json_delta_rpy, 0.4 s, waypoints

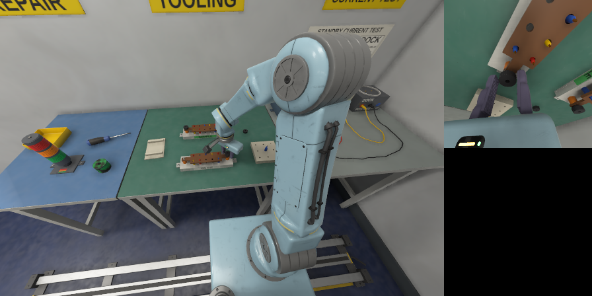R 430 124 64, 0 0 -100, 68 73 0, 33. Base. Camera 16 177 585, 64 -6 -77, -10 -100 0

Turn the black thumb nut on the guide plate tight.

{"arm": {"position": {"x": -13.4, "y": 4.4, "z": -0.1}, "rotation": {"roll": 0.1, "pitch": 0.0, "yaw": 51.1}}, "base": {"forward": 0.0, "left": 0.2, "turn_left": 0.0}}
